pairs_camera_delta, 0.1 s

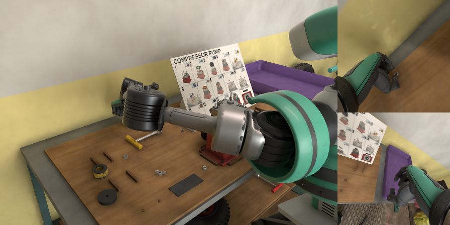R 598 -217 1073, -2 89 46, -33 -44 84, 12, tips 17 28 107, 18 66 108, 6 43 74, -10 41 66, -21 38 59. L -174 33 1148, -3 88 47, 50 42 -75, 11, tips 17 -28 106, 17 -66 108, 6 -43 74, -10 -40 66, -21 -39 59. Base. Camera 578, 1 -89 -46

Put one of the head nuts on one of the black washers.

R: position x=+0 y=+0 z=+0 grip=+1 thumb thumb_x=-1 thumb_y=+0 thumb_z=+0 index index_x=+0 index_y=+0 index_z=+0 middle middle_x=+0 middle_y=+0 middle_z=+0 ring ring_x=+0 ring_y=+0 ring_z=-1 little little_x=+0 little_y=+0 little_z=+0 | L: position x=+1 y=+13 z=+6 rotation rx=-0.2 ry=+0.4 rz=-0.1 grip=-1 thumb thumb_x=+0 thumb_y=+0 thumb_z=+0 index index_x=+0 index_y=+0 index_z=+0 middle middle_x=+0 middle_y=+0 middle_z=+0 little little_x=+0 little_y=+0 little_z=+0 | base forward=+0 left=+0 turn_left=+0.0
